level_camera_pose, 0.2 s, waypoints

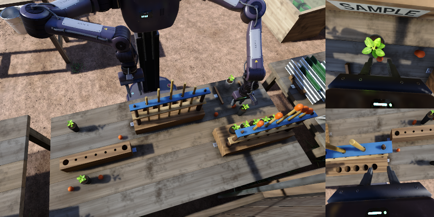R -128 767 497, 9 94 -33, -97 0 -26, 41. L 467 987 570, 0 100 0, -97 0 -25, 41. Base. Camera 1780, 1 88 47, 100 -1 0
R468692374509594467403500474041 L617747393500600500403500475041 B500500500

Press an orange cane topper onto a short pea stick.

hold
